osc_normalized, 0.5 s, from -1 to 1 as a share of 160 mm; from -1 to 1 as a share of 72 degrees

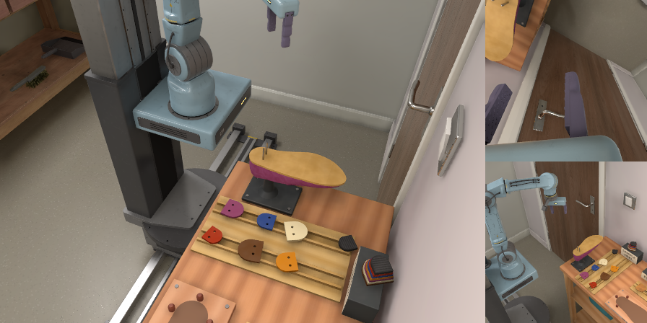R 362 -133 1204, 1 0 -100, -68 73 -1, 64. Base. Camera 630 -936 1635, -27 65 -71, 92 39 1

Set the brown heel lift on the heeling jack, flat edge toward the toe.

[0.300, -0.513, -0.014, 0.000, 0.004, -0.819, -0.78, 0.000, 0.000, 0.000]
